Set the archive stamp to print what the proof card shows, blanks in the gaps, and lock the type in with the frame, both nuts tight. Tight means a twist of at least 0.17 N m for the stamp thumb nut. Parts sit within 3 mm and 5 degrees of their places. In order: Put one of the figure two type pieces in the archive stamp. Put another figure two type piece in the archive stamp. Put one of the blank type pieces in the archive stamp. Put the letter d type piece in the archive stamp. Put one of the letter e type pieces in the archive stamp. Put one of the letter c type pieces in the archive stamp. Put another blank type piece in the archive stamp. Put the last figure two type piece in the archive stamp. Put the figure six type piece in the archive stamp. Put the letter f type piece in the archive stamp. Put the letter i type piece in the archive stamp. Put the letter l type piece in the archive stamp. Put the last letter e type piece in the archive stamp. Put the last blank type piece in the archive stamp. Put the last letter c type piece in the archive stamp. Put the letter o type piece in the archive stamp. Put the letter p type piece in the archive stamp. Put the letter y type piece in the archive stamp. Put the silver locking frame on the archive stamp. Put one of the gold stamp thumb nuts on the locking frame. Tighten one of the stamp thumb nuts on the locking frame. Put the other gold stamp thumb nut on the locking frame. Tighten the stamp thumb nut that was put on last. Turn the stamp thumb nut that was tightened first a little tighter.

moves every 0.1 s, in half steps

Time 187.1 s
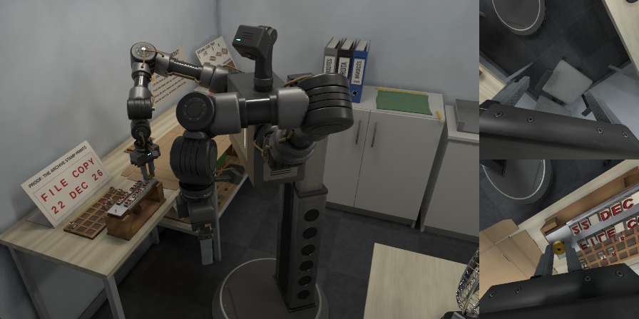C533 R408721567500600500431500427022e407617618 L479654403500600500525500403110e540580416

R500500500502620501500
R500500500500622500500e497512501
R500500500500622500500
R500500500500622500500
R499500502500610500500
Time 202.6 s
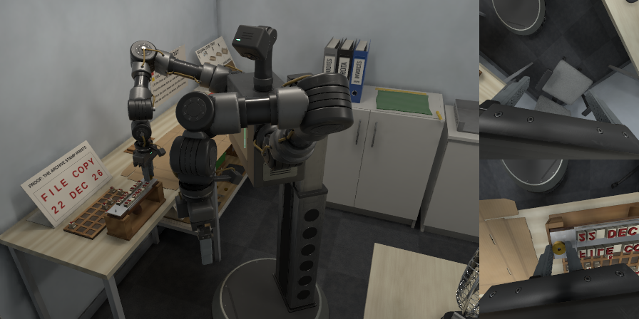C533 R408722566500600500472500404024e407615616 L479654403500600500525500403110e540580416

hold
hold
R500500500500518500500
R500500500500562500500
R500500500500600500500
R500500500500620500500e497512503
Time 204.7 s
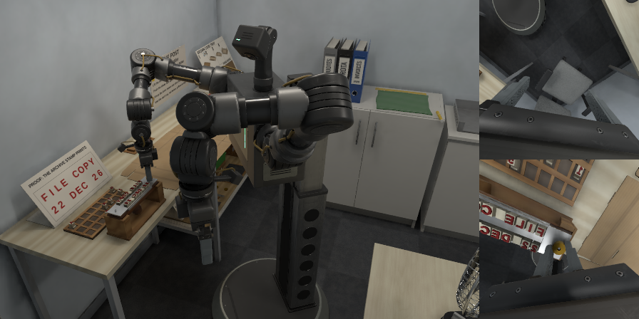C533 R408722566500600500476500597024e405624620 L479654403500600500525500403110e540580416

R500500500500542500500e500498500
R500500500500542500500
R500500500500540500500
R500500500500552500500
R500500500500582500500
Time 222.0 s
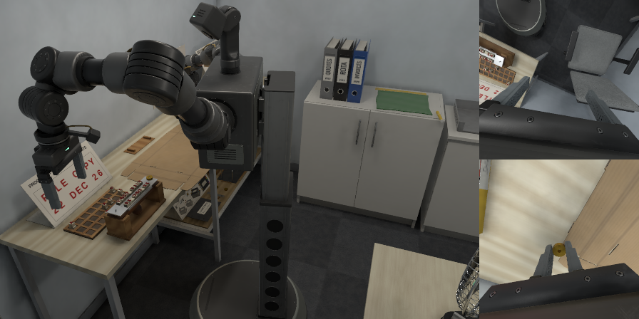C533 R431735744500600501531501405024e474638709 L400639432500600500487500401110e461565421

R456470391e521478507
R459478396e504484501
R466492411e494494498
R475506435e489498496
R485512461
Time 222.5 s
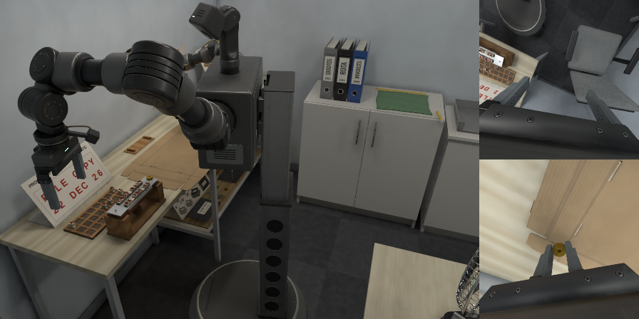C533 R422731721500600501531501405024e475635709 L399639431500600500487500401110e461565421

hold
hold
hold
hold
B498500505
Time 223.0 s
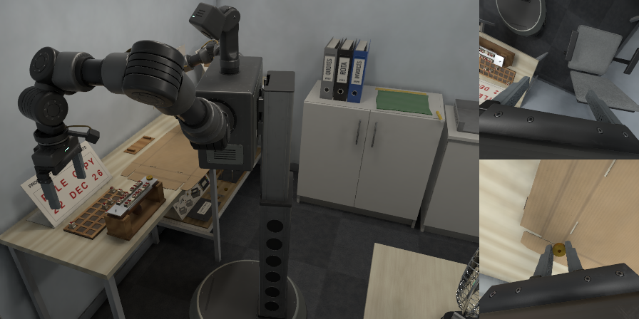C533 R422732719500600500531500405024e475635709 L399639432500600500487500401110e461565421

R500502500 B494500517
R501500498 B489500533
R501496496 L506500496 B485499548
R499494496 L508500494 B481499560
B478499567
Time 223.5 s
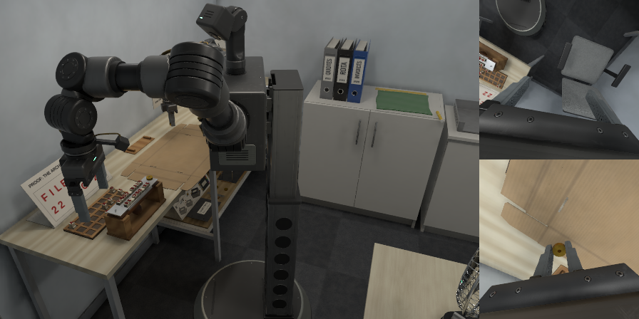C533 R406732706500600500544500410024e460635703 L423639418500600500500500400110e486565415

B477498570
R500502500 L502498501 B476498573
B477498569
B480499561
B483499552
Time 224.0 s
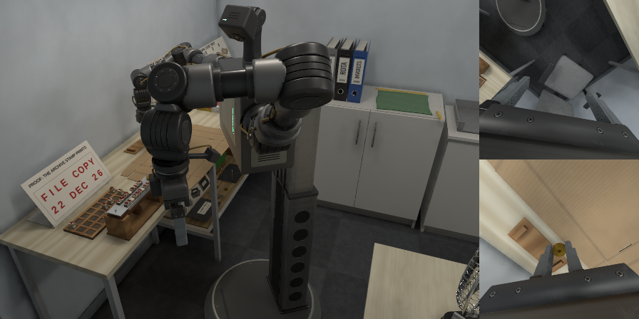C533 R382732675500600500565500424024e434635686 L472639401500600500526500403110e533565415

R499500502 L495500503 B487499538
B492499524
R499502504
R501502504 L493500502
hold
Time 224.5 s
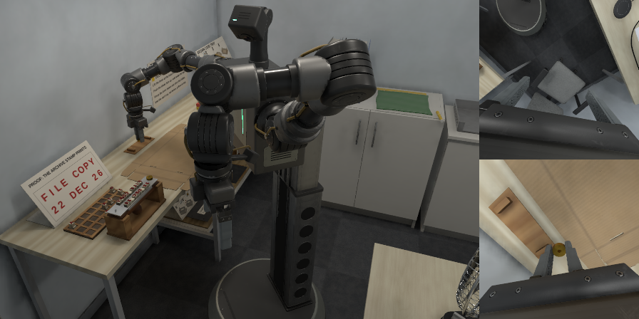C533 R376732665500600500571500430024e427635680 L487639399500600500533500406110e547565417

hold
hold
hold
R500500500
hold
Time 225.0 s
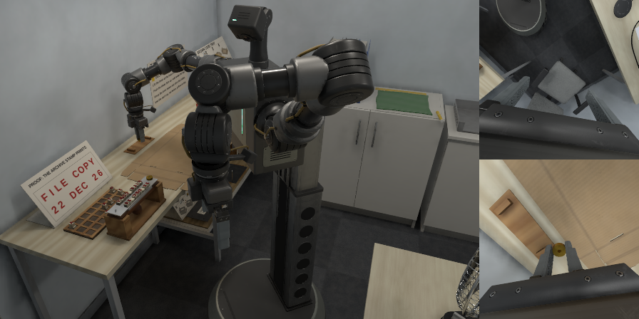C533 R376732665500600500571500430024e428635681 L487639399500600500533500406110e547565417

hold
hold
hold
R502482488500498500500
R502464473500490500500
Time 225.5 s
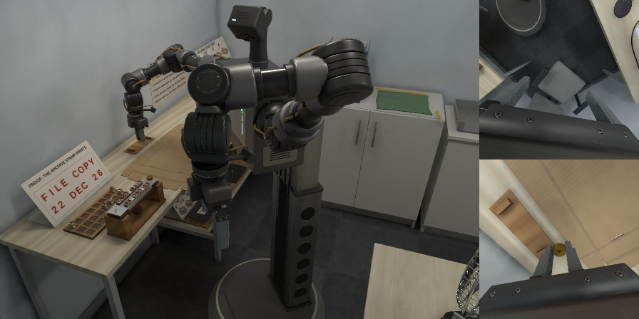C533 R376732665500600500571500430024e428635681 L487639399500600500533500406110e547565417

R506456443500464500500
R509460417500438500500
R509468396500416500500
R510476387498406499500
R511482390501400498500e454488460
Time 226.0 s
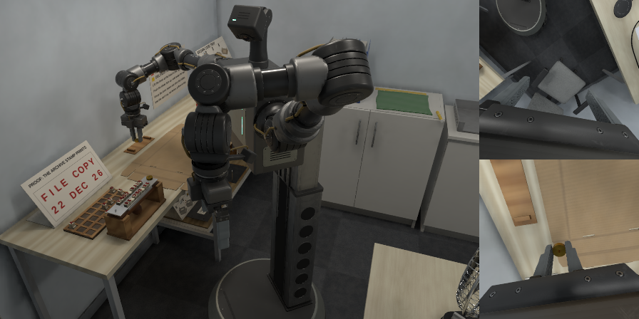C533 R378723644499600500597501477024e424632677 L487639399500600500533500406110e547565417

R510486394501400498500e452486453
R510488400500400500500e454486453
R511490404498400499500e456482449 Le500498500
R510488406498400499500e458476444
R507488408500398500500e456478437
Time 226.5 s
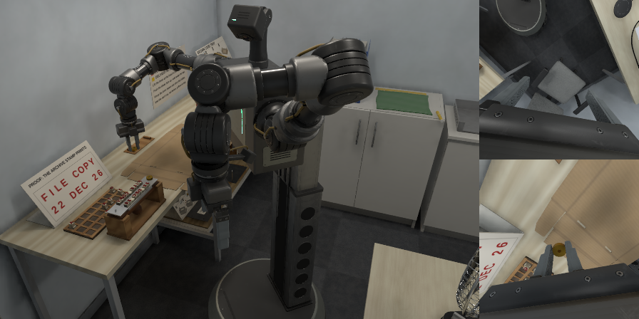C533 R380720619500600500580500560024e412628665 L487639399500600500533500406110e547565417

R509488410500400500500e459486438
R509488410500400500500e461484434
R508490412498400499500
R508490412498398499500
R509490415500400500500
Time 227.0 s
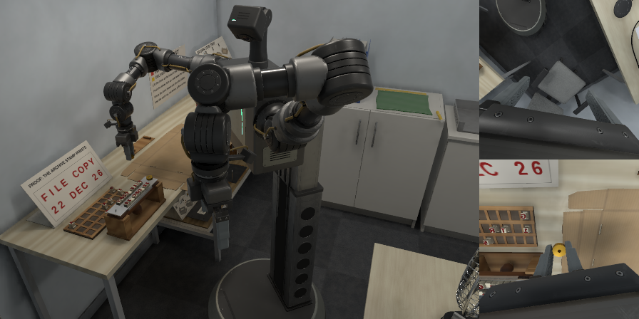C533 R382717597500600500505500600024e403624649 L487639399500600500533500406110e547565417

R509490415500400500500
R507490414500400500500e473482422
R508490412500398500500e476482420
R507490414500400500500e480484415
R509492410498400499500e483486417
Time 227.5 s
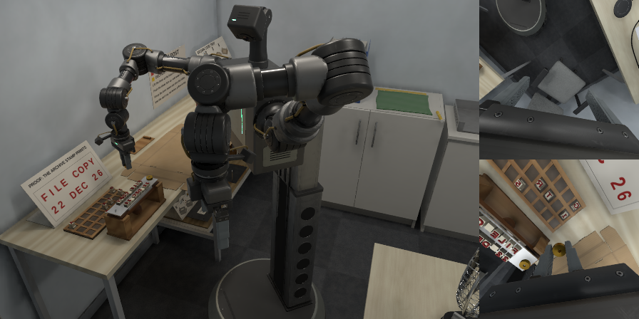C533 R384715575500600500427500568024e396621629 L487639399500600500533500406110e547565417

R509494410498400499500e488484416
R509494408500398500500e491484406
R510494406500398500500e495484406
R509496404499398502500e500484403
R510498400498398499500e504496406
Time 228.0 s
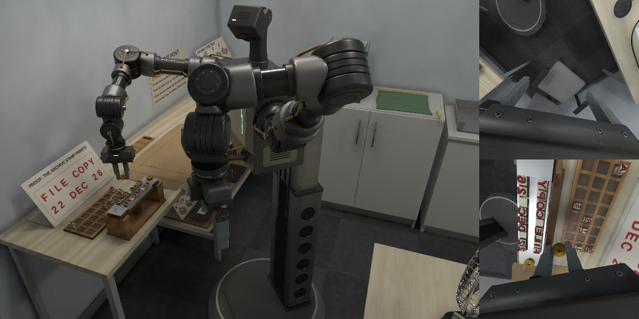C533 R386714552500600500401500488024e394617606 L487640399500600500533500406110e547565417

R509498396498400499500
R511502392500400500500
R512504388499402502500
R511510390499412502500
R509516402499426502500
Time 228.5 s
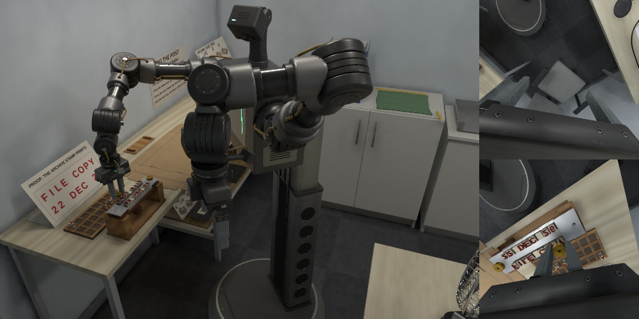C533 R389714525500600500442500418024e399616579 L487639399500600500533500406110e547565417

R506524430500454500500
R504524461
R501518485
hold
hold
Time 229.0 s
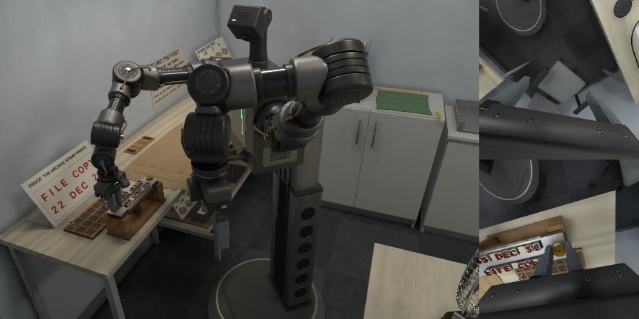C533 R390719515500600500460500408024e403620568 L487639399500600500533500406110e547565417

hold
hold
hold
hold
R497500503500498500500
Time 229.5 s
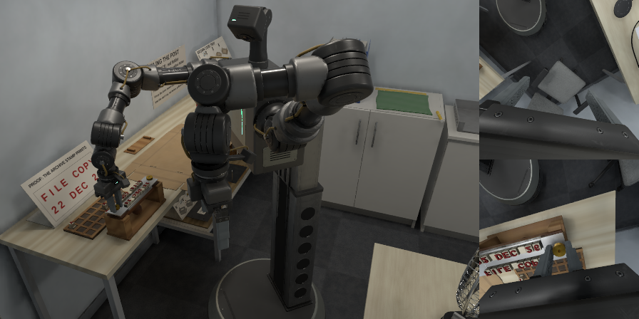C533 R390719515500600500460500408024e403620568 L487639399500600500533500406110e547565417

R494502504
R497504503
R499506502
R499506502
R500506500
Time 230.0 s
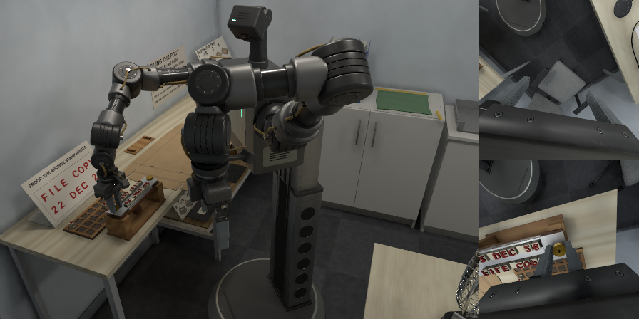C533 R389720516500600500461500408024e402620568 L487639399500600500533500406110e547565417

R500508500
R500510500
hold
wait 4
R500508500
R498506499
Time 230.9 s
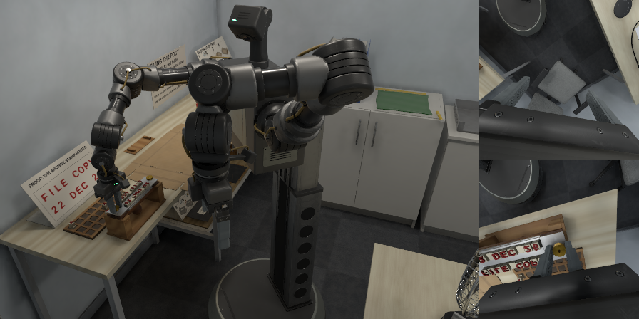C533 R389720516500600500461500408024e403621568 L487639399500600500533500406110e547565417

hold
R499504502
hold
R501506503
R502506501
R503504499
hold
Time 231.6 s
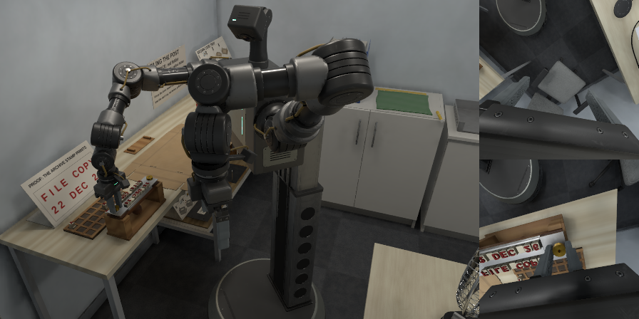C533 R389720516500600500461500408024e402621568 L487639399500600500533500406110e547565417

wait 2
R501506496
R499506496
R499504497
R498504499498500499500
R496506501
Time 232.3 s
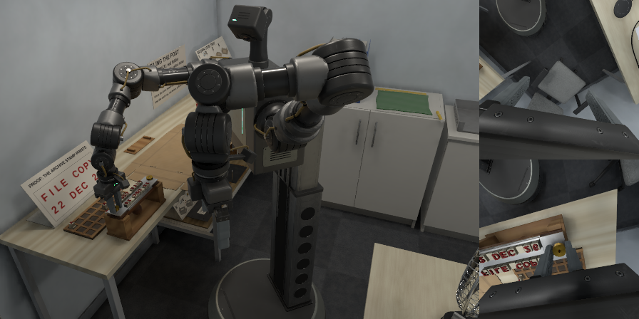C533 R389720515500600500460500408024e403621568 L487639399500600500533500406110e547565417

hold
R496504505
hold
R498506506
R501504504
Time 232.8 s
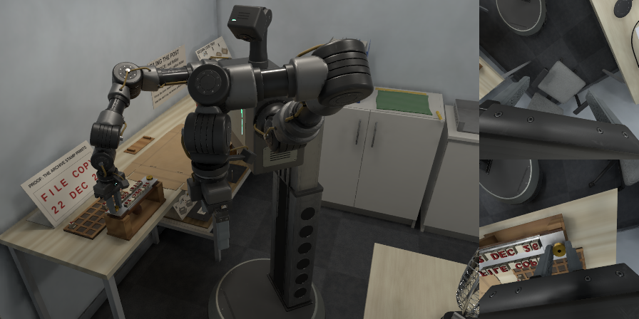C533 R389721516500600500460500408024e402621569 L487640399500600500533500406110e547565417

R502500501
R502502501
hold
R500506500
R500506500498500499500
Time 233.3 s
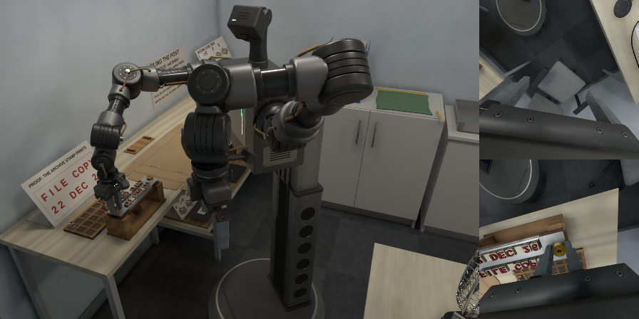C533 R389721516500600500461500408024e402621569 L487639399500600500533500406110e547565417

R500506500
R500508500
R500508500499500497500
hold
R500506500
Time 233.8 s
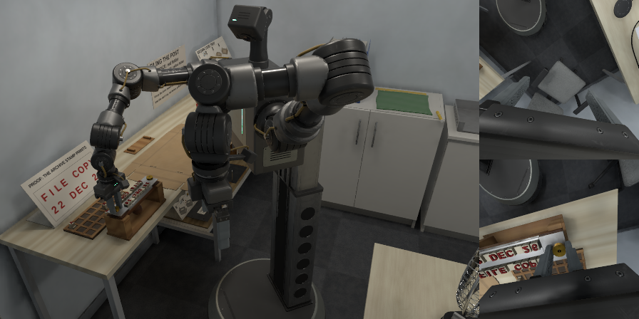C533 R389721516501600499461499408024e402622569 L487639399500600500533500406110e547565417

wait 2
R500504500
hold
R497504501
R499506502
R501504503
hold
R502506501
hold
